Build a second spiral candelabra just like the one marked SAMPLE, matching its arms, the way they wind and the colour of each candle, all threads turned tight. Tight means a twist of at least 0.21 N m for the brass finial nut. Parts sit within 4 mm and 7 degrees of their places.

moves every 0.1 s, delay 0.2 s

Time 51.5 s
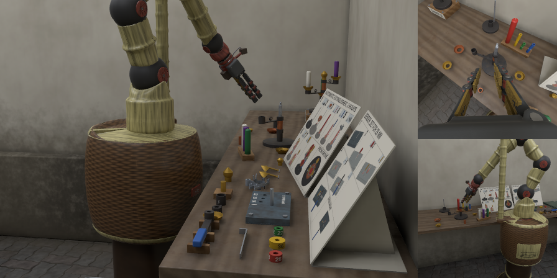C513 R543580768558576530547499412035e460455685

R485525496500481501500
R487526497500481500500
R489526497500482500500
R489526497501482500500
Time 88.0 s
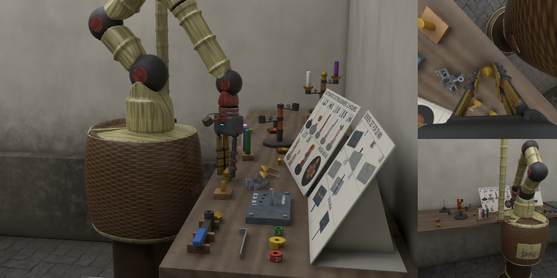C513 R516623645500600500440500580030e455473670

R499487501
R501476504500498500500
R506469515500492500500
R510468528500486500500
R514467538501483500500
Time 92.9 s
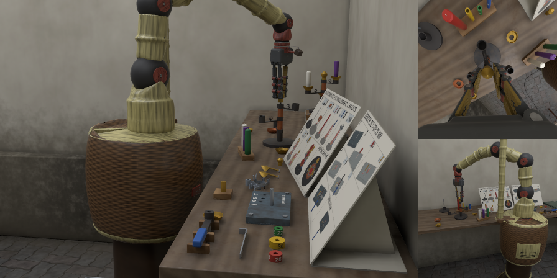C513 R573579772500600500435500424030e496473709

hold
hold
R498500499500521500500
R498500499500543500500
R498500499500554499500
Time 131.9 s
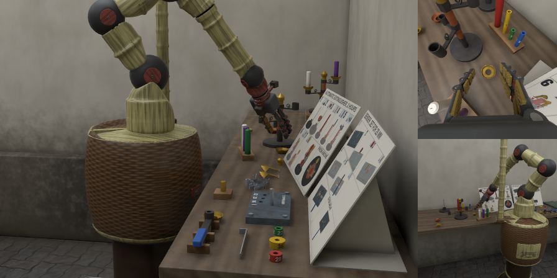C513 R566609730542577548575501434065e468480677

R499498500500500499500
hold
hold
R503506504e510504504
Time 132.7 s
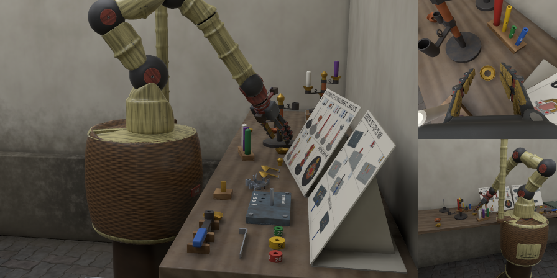C513 R568615732544576549574500433065e472484678

R500515503e515508506
R499507501e509505503
Re504502501
hold
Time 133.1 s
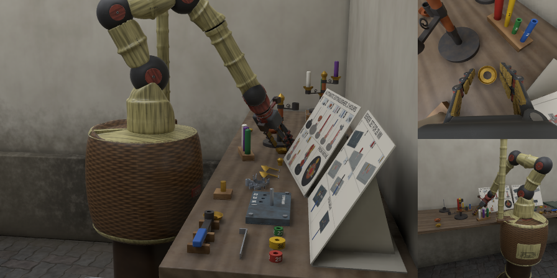C513 R570622734543576549574500433065e480488681

R499498499500501499460
R499499500500501499460
R499498500500500500460
hold
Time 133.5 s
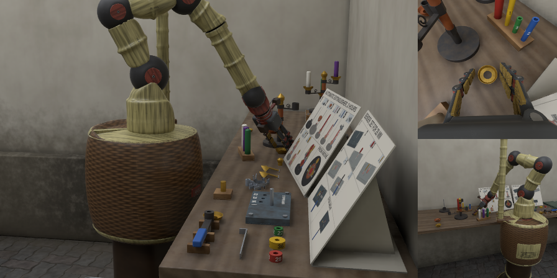C513 R570624734544575549574500433065e480488681

hold
R499499500500500500460
R499498500500500500460
R498498500500500500490
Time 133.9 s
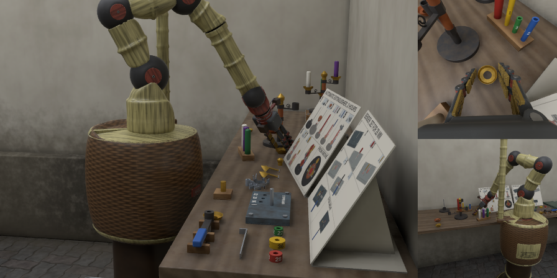C513 R571624734544576548574500433053e480488681

R498498499500500499490
R499498499500500499490
hold
hold
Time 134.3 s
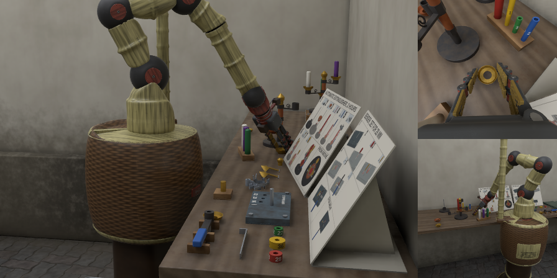C513 R570624735544576548574500433050e479488681

hold
hold
hold
R498487500
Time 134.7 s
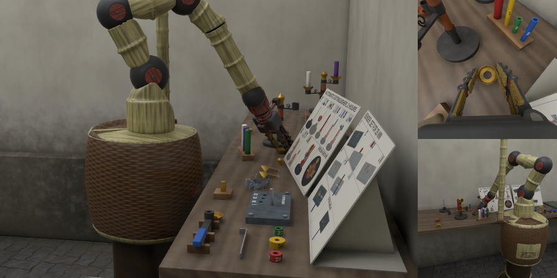C513 R571624734544575548574499433050e479489681

R498474502500498500500
R499459508500493500500
R499452514500488501500
R501446519501485501500
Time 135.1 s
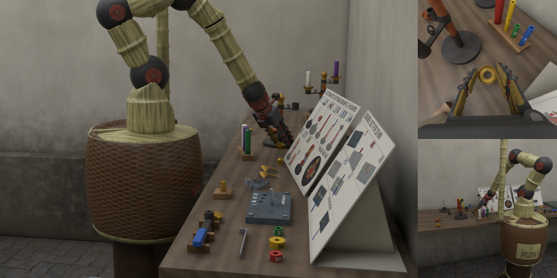C513 R570619735544575549574499433050e478485681

R500445521501484501500
R499444521500484501500
R499443521500484500500
R499443521501483500500
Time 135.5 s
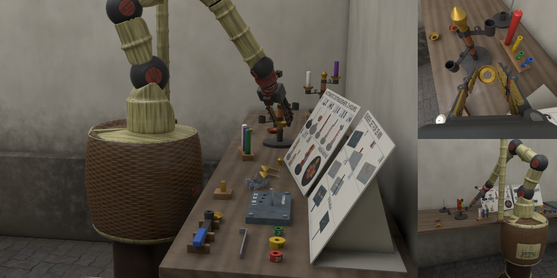C513 R571599742535575556585500448050e480469681

R499443521501483501500
R500443521500484501500
R500443522500484500500
R499444525501484500500
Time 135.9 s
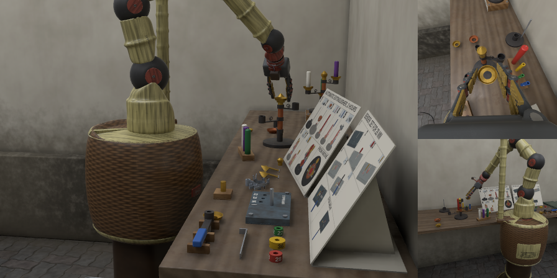C513 R570576751521575562595500469050e479458681

R499446527501484500500
R500449531500484500500
R501452536501484500500
R500460543501484501500
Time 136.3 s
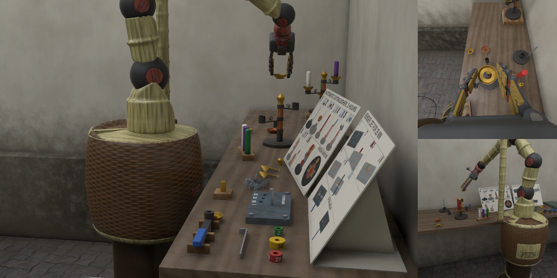C513 R571552762505576565600499493050e479452682

R500470548501484501500
R500484553501484500500
R500499554501484500500
R499518548502484500500
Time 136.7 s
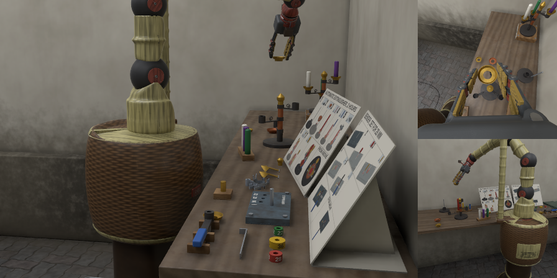C513 R571538778491576564599501513050e488453689

R499534539502485500500
R499546527502485500500
R498553517501485499500
R497556509501485500500
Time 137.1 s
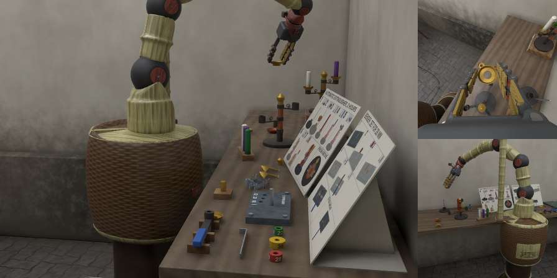C513 R572547800474576560592501539050e502462703

R497557504501485500500
R498556500501485500500
R498556499501485499500
R498553498500486499500
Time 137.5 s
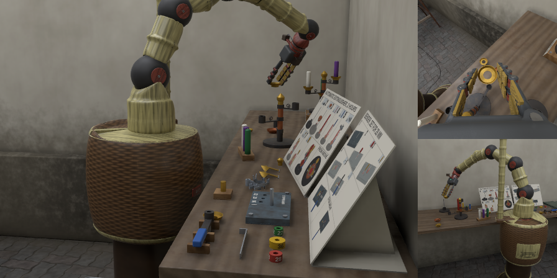C513 R572571804461575553581501558050e515476713

R497547499500488500500
R497533499500492500500
R498519499500496499500
R499508498500498499500
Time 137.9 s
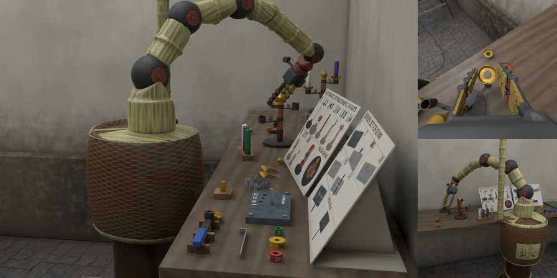C513 R572590804452575546570501572050e525491720

R498504499
R499502499
R499501500
hold
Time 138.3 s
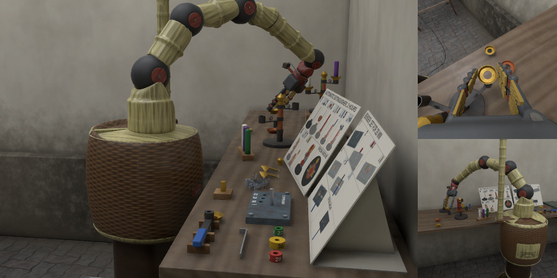C513 R571597803451575543566500575050e527495721

hold
hold
R502503496500500499500
R505508493
R506511492500500499500
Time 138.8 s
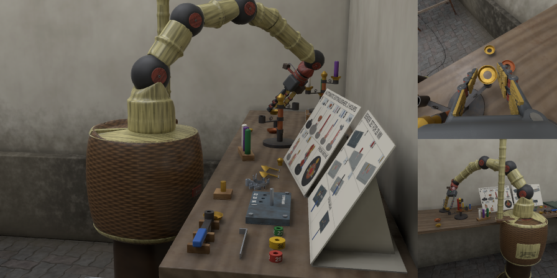C513 R572597803451575543566500575050e527496722

R504510494
R501507497
R498506498500500499500
R498505499
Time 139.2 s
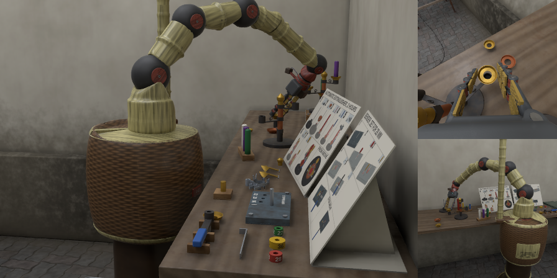C513 R574602801451576543566500575050e529498721

R498507499
R499506500
R499504500
R499500500
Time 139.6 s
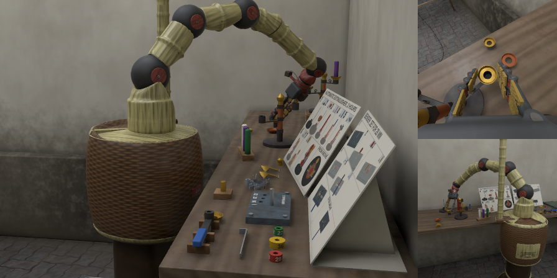C513 R574606801452576543566499575050e530500721

hold
hold
R498500499500500500514
hold
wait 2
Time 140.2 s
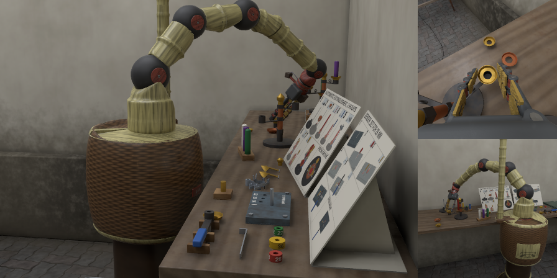C513 R574606801452576543566499575050e530501722

hold
hold
hold
hold
